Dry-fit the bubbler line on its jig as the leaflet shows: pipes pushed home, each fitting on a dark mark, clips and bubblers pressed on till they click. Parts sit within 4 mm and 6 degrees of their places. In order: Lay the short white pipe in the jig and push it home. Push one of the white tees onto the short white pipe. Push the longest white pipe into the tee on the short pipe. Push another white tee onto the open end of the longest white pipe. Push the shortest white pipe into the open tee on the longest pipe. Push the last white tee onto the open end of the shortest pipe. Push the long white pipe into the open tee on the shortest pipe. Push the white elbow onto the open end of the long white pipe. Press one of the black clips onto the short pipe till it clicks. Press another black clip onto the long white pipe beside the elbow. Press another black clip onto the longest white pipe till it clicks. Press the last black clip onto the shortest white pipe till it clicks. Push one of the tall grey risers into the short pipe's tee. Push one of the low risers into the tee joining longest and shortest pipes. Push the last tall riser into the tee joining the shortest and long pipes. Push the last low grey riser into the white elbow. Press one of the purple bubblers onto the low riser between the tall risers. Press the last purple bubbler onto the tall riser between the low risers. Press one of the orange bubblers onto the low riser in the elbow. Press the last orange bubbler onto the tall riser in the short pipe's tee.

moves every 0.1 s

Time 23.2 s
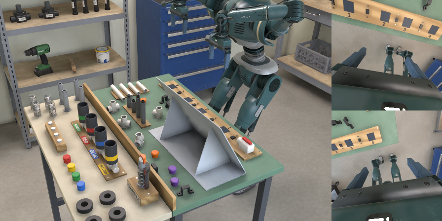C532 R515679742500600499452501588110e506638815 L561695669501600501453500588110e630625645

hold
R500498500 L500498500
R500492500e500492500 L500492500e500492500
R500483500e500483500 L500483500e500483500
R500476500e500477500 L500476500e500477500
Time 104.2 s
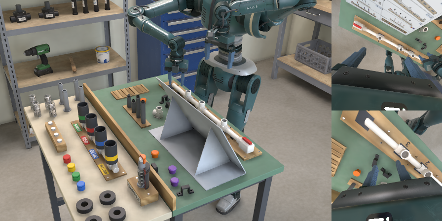C532 R510726675502600505596500473050e460657728 L552670614500600501431500573110e625600609

R483487470504545499500
R484490470503545499500
R484494470502546498500
R484497469502546498500
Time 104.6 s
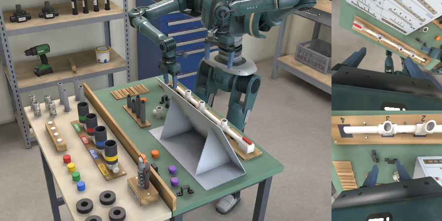C532 R503723663509599507559500419050e462658724 L552670614500600501431500573110e625600609

R483502469501545497500
R484505468501545497500
R483508468500546497500
R484511468499545497500
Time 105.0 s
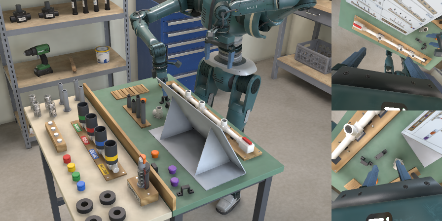C532 R496725649517599500497500400050e464661720 L552670614500600501431500573110e625600609

R484516470499542497500
R485519473499537497500
R489519481499526499500
R495516489499515500500
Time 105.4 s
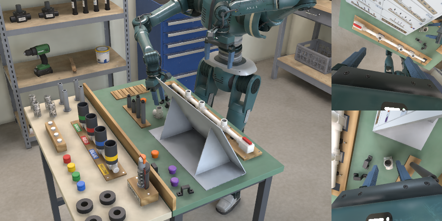C532 R490732640518598492454501411050e468666717 L552670614500600501431500573110e625600609

R499510496499506500500
R499504499
hold
hold
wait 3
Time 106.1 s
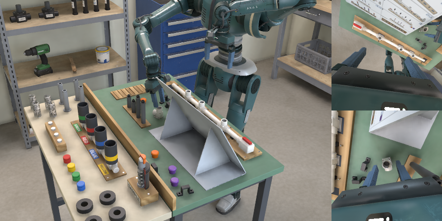C532 R490734639518598490450500414050e468667717 L552670614500600501431500573110e625600609

R501508502
R501517503
R501526502500499500500
R501528500
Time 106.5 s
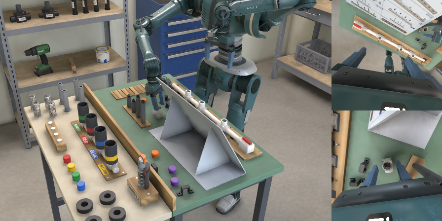C532 R490740640518598490450500413050e469670717 L552670614500600501431500573110e625600609

R501525500
R500518501
R499509500
R500503500
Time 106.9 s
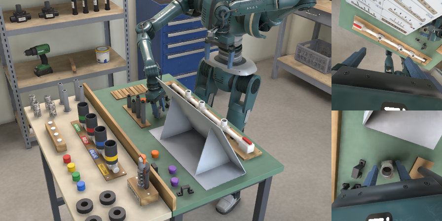C532 R490748640518598490451500413050e472674717 L552670614500600501431500573110e625600609

hold
R500500500500500500460
R500500500500500500460
R500500500500500500460
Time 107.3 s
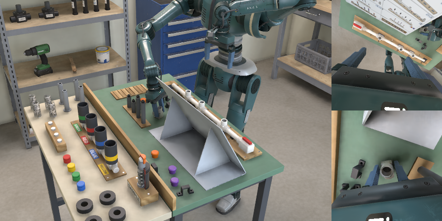C532 R490749640518598490451500413037e472674717 L552670614500600501431500573110e625600609

R500500500500500500463
R500500500
hold
hold
hold
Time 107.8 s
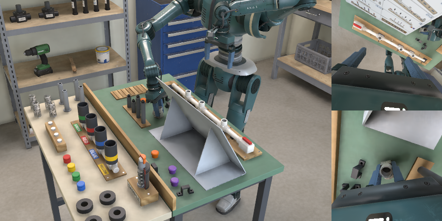C532 R490749640518598490451500413028e472674717 L552670614500600501431500573110e625600609

R500490501
R500480503500498500500e491487504
R501472511500491500500
R503471521500482499500
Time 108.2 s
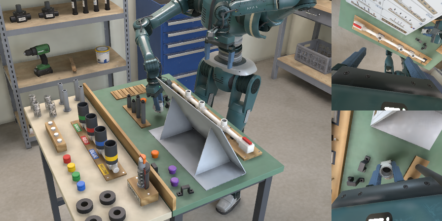C532 R491742642518598491455500411028e468670718 L552670614500600501431500573110e625600609

R505471534500471499500
R506473544500462500500
R506477551501457500500
R506480552501456499500
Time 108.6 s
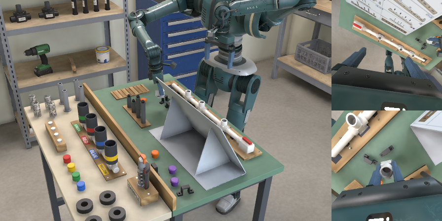C532 R493729661520598502511499401028e461663729 L552670614500600501431500573110e625600609

R506485551501456499500
R506488550501455500500
R506492549501456500500
R507495548501456499500
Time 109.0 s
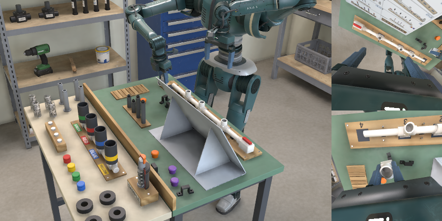C532 R496725682515598513568499427028e456659740 L552670614500600501431500573110e625600609

R507500547501456499500
R507503545501455500500
R507507543500456500500e497495517
R508511542500456500500e498497516
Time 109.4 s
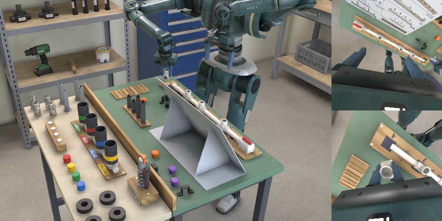C532 R499727701503598519599500483028e455657748 L552670614500600501431500573110e625600609

R508515541501457500500e499501514
R508519539501459500500e500504513
R507525532500465499500
R506528525500473499500
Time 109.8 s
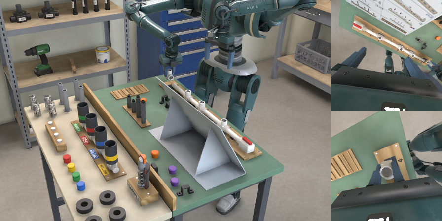C532 R502736716493598519593500538028e455659754 L552670614500600501431500573110e625600609

R503525515500484500500
R502519507500492500500
R501511502
hold
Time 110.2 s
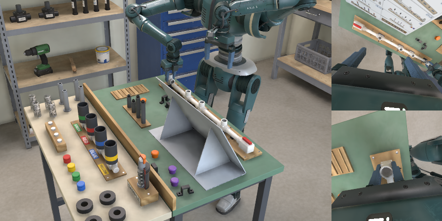C532 R503743719491598518588500548028e456663755 L552670614500600501431500573110e625600609

hold
hold
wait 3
R499504500
R499508499
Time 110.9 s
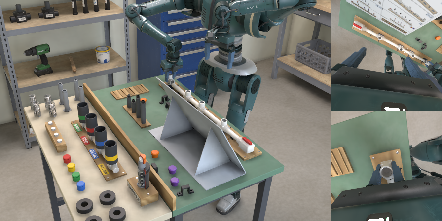C532 R503744719491598518588500547028e456663755 L552670614500600501431500573110e625600609

R501509496
R504506492
R506502489
R507501487
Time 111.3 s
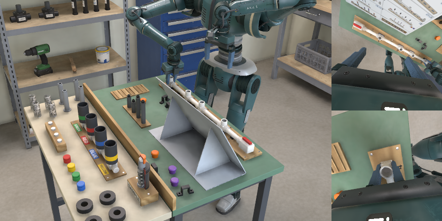C532 R504746716490598518588500547028e457665752 L552670614500600501431500573110e625600609

R506501488
R505501491
hold
R502501498
